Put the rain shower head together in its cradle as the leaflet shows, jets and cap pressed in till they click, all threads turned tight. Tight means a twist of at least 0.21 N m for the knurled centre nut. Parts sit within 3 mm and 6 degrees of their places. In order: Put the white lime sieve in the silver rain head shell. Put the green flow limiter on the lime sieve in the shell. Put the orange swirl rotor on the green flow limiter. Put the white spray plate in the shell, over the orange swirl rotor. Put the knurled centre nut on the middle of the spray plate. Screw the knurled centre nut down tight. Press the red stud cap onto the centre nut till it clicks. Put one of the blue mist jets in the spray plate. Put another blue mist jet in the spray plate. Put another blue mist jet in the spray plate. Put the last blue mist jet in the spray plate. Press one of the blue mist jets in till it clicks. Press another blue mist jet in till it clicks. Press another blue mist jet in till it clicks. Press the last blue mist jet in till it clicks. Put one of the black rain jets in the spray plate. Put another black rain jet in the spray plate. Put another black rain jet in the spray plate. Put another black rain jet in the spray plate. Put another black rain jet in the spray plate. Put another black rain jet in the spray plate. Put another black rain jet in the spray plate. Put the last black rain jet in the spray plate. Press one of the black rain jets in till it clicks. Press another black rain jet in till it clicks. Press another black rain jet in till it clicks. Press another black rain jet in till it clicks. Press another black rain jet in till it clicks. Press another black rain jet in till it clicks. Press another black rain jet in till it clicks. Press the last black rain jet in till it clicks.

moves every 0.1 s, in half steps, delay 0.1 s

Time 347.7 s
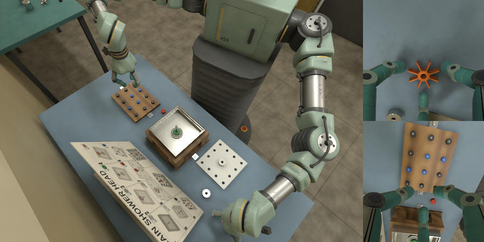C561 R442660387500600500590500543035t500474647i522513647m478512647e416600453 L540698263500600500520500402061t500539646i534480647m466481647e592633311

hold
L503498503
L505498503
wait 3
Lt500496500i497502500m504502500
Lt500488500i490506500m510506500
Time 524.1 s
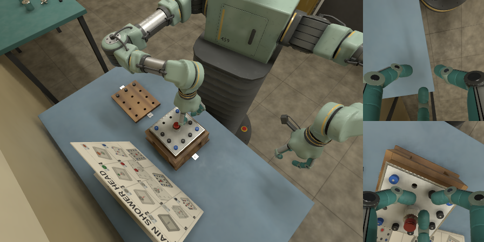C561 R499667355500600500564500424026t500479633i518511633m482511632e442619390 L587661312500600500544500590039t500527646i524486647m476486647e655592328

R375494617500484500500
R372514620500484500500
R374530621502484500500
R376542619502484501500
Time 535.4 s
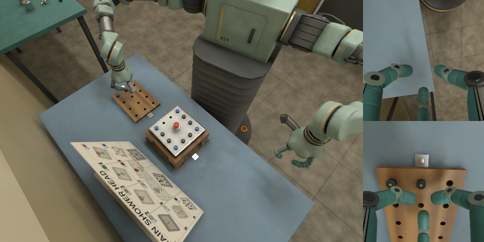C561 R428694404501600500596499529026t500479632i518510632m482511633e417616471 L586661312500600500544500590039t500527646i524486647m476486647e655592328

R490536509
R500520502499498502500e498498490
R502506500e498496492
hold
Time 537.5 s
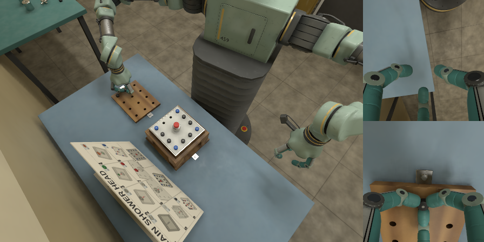C561 R425700406500600500595500531011t500486632i511506632m488507632e417617472 L586661312500600500544500590039t500527646i524486647m476486647e654592328

R503466497
R512456491
R537450473
R564446450
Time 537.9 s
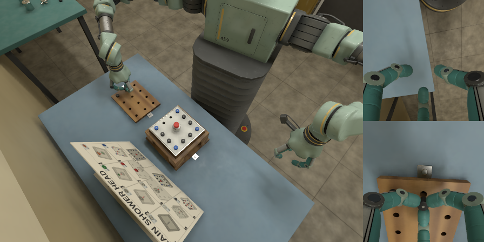C561 R426695405500600500595500531011t500486632i511506632m488507632e417616473 L586661312500600500544500590039t500527646i524486647m476486647e654592328

R592444425
R609442411
R617444403
R621446402e504488349
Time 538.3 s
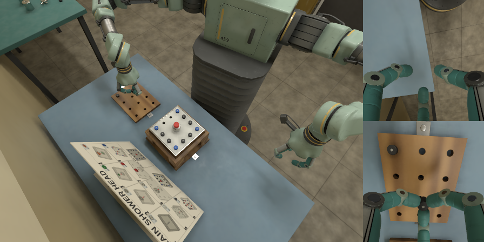C561 R441685393500600500595500531011t500486632i511506632m488507632e416615460 L586661312500600500544500590039t500527646i524486647m476486647e654592328

R621448402e515482343
R623448404m504496497
R623452402500500498500
R620454405
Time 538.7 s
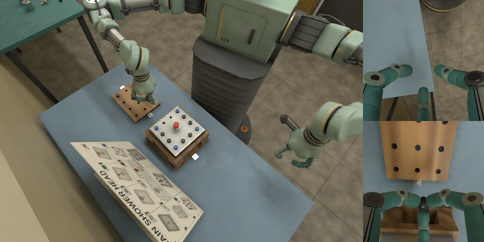C561 R461677376499600500595500531011t500486632i511506632m488507632e417612435 L586661312500600500544500590039t500527646i524486647m476486647e654592328

R611462411
R597470422
R575482442
R551492462
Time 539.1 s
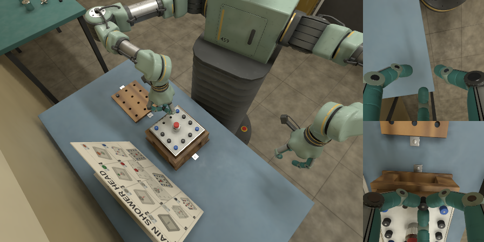C561 R477672362500600500595500531011t500486632i511506631m488507632e426610411 L586661312500600500544500590039t500527646i524486647m476486647e655592328

R527498482t500504497i495497497m505496497
R511500493
Rt500505497m506496496
hold
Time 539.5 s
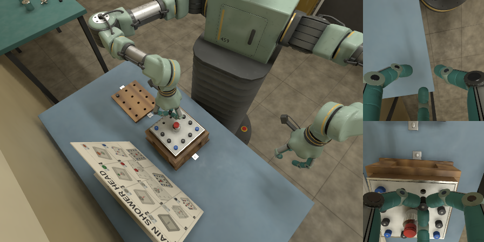C561 R484671357500600500595500531011t500486632i511506631m487507632e431610403 L586661312500600500544500590039t500527646i524486647m476486647e655592328

hold
R499506502
R497516505
R497522505
R497524505500498500500
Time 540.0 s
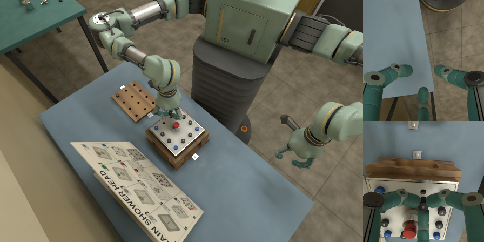C561 R484672356500600500595500531011t500486632i511506631m488507632e431611403 L586661312500600500544500590039t500527646i524486647m476486647e655593328

R499518502500486500500
R500514502500474500500
R500510502500464500500
R501510504500460500500
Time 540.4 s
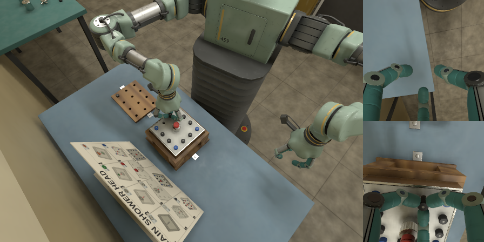C561 R484676357500600500593500537011t500486632i511506631m488507632e431613403 L586661312500600500544500590039t500527646i524486647m476486647e655593328

R499508502498458500500
R499508502498460500500
R499504502498472500500
hold
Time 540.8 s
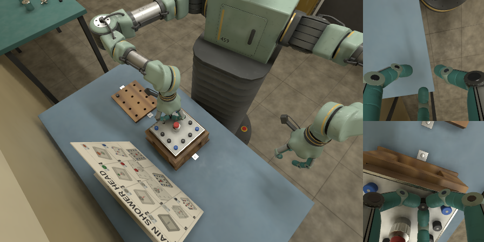C561 R484678357500600500582500558011t500486632i511506631m488507632e431612403 L586661312500600500544500590039t500527646i524486647m476486647e655593328

hold
hold
Rt500503498i496498498m505496497
Rt500501499i499499499m502499499
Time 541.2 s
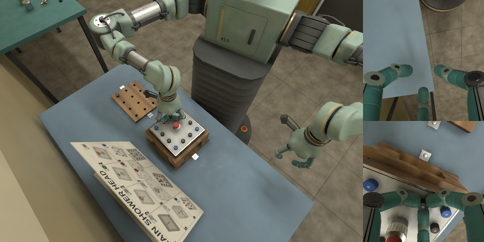C561 R484678357500600500578500563011t500486632i511506631m488507632e431612403 L586661312500600500544500590039t500527646i524486647m476486647e655593328

Rt500499500i501500500m499500500
Rt500498500i502501500m498501500
Rt500497500i503502500m497502500
Rt500496500i504502500m496502500
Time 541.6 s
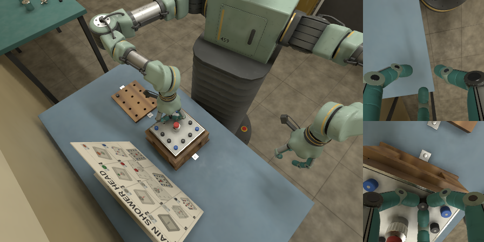C561 R484678357500600500578500563015t500484632i513507632m486508632e431612403 L586661312500600500544500590039t500527646i524486647m476486647e655593328

Rt500496500i504503500m496502500
Rt500497500
Ri502502500
Rt500499501i502501501
R499494502
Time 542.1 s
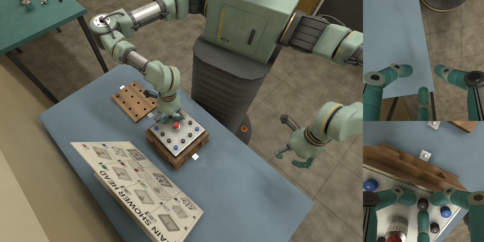C561 R484678357500600500578500562024t500480632i517510632m482510632e431612403 L586661312500600500544500590039t500527646i524486647m476486647e655593328

R499480504
R492462508500504500500
R463456525500518500500
R428464545500534500500
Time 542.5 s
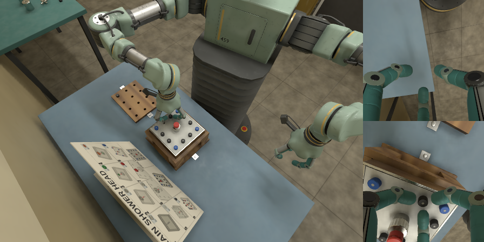C561 R483675357500600500579500562026t500479633i518510633m482510632e431611403 L586661312500600500544500590039t500527646i524486647m476486647e655593328

R392486566500550500500
R372506579502560500500
R364524585502566500500
R364534585500568500500
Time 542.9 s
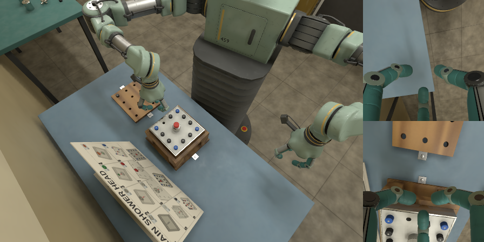C561 R466673367500600500593500537026t500479633i518510633m482510632e422609419 L586661312500600500544500590039t500527646i524486647m476486647e655592328

R365542583500566500500
R367546582500566500500
R369550580500564500500e489518622
R371554579500564502500
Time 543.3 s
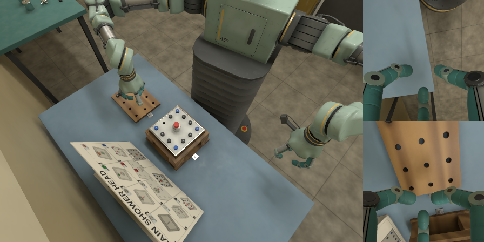C561 R443680381501600500600499499026t500479633i518510633m482510632e416614443 L586661312500600500544500590039t500527646i524486647m476486647e655593328

R376558578500560502500
R385562572500556502500
R409560558500544500500
R435554540500532500500
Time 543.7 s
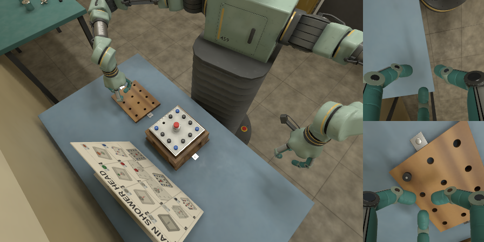C561 R422690393501600500593499464026t500479633i518510633m482510632e416617461 L586661312500600500544500590039t500527646i524486647m476486647e655592328

R466548522500518502500
R486540509
R499526502
R502512501
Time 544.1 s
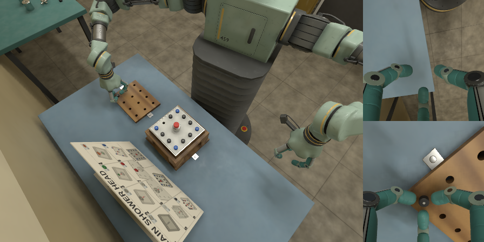C561 R416699397500600500589500454026t500479633i518510633m482510632e417620465 L586661312500600500544500590039t500527646i524486647m476486647e654592328

hold
hold
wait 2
Rt500504500i496498500m503499500
Rt500505500m504498500
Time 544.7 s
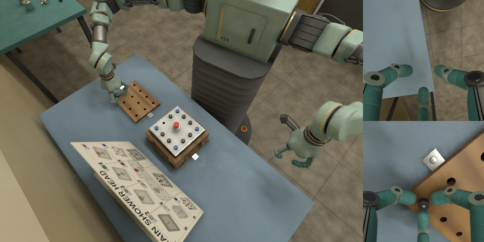C561 R416700397500600500589500454026t500479633i518510633m482510632e417621465 L586661312500600500544500590039t500527646i524486647m476486647e654592328

Rt500505500i496498500
Rt500504500i496498500m504498500
Rt500504500i496498500m504498500
Rt500504500i496497500m504498500
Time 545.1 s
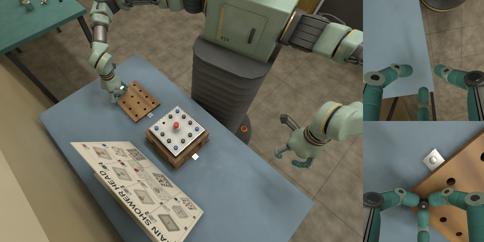C561 R416700397500600500589500454016t500485633i514508632m486508632e417621465 L586661312500600500544500590039t500527646i524486647m476486647e654592328

Rt500500499i499499499m501499499
Rt500502498i496497497m504498497
Rt500504496i492496494m508496494
Rt500506496i491496494m508495494
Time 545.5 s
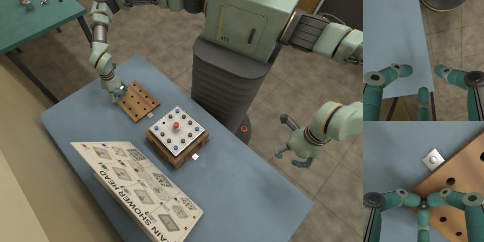C561 R416700397500600500589500454013t500486632i513507632m487507632e417621465 L586661312500600500544500590039t500527646i524486647m476486647e654592328

hold
Rt500505497i493496495
hold
R500488502
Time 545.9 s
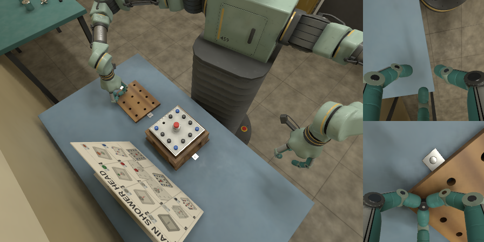C561 R416700397500600500589500454011t500487631i512507632m488507631e417621465 L586661312500600500544500590039t500527646i524486647m476486647e654592328

R500480502
R504466499
R513456493
R539448473
